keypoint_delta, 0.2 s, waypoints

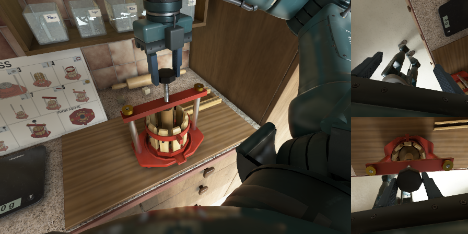R -23 204 350, 0 100 1, 80 0 60, 51. L -377 165 -54, 0 100 0, 20 0 98, 110. Base. Head -38 45. Camera 1410, 0 70 71, 100 0 0

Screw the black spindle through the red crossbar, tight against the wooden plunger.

R501499501489500533507501468 L501500501 B501500500 E501499
